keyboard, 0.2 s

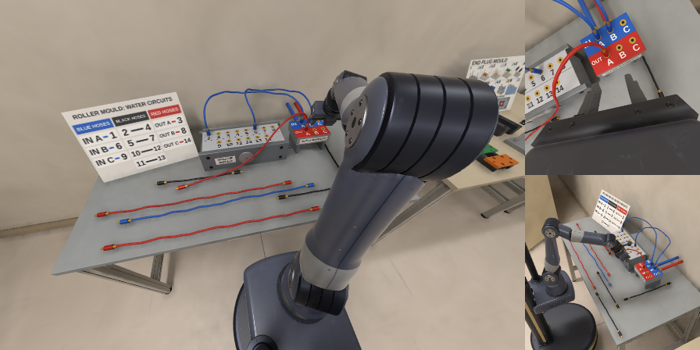R 223 394 590, -1 83 56, 100 1 0, 46. Base. Head -11 50. Camera 1425, 0 77 64, 100 0 0

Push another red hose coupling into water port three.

> a28 r11 s23 k6 e6
